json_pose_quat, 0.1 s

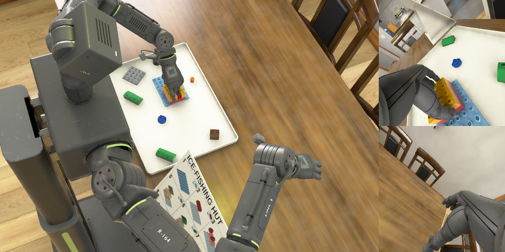R 489 -297 1196, 0 0 -100, 100 0 0, 81, tips 13 -10 103, 18 89 104, 3 90 105, -11 90 102, -24 88 86. L 368 272 805, 0 0 -100, -4 100 0, 40, tips 12 -5 104, 12 -76 105, 5 -38 53, -9 -36 47, -18 -35 43. Base. Camera 21 -676 2377, 20 44 -88, 93 -36 3
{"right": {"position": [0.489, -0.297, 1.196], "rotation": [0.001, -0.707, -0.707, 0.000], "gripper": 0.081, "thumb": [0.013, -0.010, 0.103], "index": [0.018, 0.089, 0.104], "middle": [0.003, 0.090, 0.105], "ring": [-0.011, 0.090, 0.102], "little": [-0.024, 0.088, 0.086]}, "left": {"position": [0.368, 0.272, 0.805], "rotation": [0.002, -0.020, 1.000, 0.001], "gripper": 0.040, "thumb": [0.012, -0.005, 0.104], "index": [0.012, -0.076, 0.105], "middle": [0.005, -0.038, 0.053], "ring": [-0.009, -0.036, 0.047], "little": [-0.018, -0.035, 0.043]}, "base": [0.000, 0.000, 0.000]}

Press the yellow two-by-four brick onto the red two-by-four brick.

{"right": {"position": [0.490, -0.296, 1.196]}, "left": {"position": [0.368, 0.272, 0.807], "rotation": [0.002, -0.021, 1.000, 0.001], "gripper": 0.041, "thumb": [0.012, -0.004, 0.104], "index": [0.012, -0.078, 0.105], "middle": [0.005, -0.037, 0.054]}}
